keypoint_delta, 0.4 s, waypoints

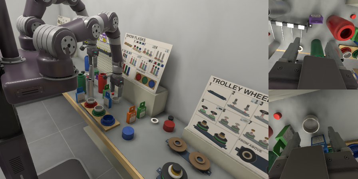R -77 514 915, -1 100 -2, 66 -1 -75, 76. L -290 392 1123, 0 100 -2, 65 -2 -76, 69. Base. Camera 598, 5 46 89, 99 -10 0

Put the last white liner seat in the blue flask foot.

R499516506501499502501501502 L455517636498502502498500502 B500500500
